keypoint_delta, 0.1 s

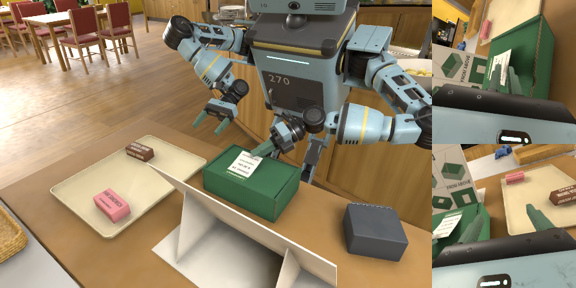R -50 496 869, -58 36 -74, -78 2 62, 90. L 111 523 739, -87 46 -18, 35 82 45, 13. Base. Camera 1419, -2 54 84, 100 3 0

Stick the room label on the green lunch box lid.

R501500500499500500499499500 L514479502 B500500500
